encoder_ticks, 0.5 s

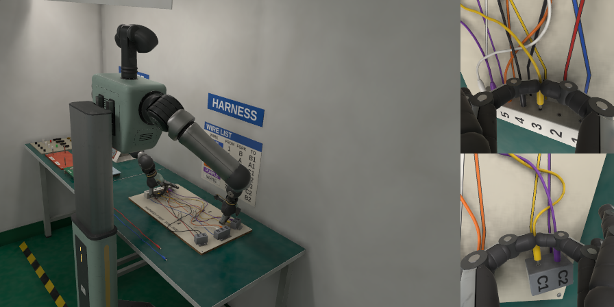R joints 37 47 -73 88 -43 -19 91, 478 -193 31, 17 33 -93, 92 27 27, 0, tips 0 -10 129, 23 79 145, 0 4 131, -23 78 145. L joints 22 57 -83 113 -8 -52 85, 365 213 33, 40 -7 -91, -91 12 -40, 0, tips 0 12 129, 23 -93 136, 0 -4 131, -23 -92 138. Torso joints 927. Base. Camera -665 -1316 977, 67 66 -34, 72 -68 9
2465,2581,1221,3052,1556,1835,3079,0,0,-10,129,23,79,145,0,4,131,-23,78,145,2299,2694,1106,3330,1963,1461,3020,0,0,12,129,23,-93,136,0,-4,131,-23,-92,138,927,0,0,2048

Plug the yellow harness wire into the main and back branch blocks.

2467,2585,1223,3047,1554,1840,3075,0,0,9,115,23,78,145,0,-25,105,-23,78,145,2298,2706,1108,3330,1960,1469,3020,0,0,9,128,23,-98,132,0,4,127,-23,-98,133,927,0,0,2048
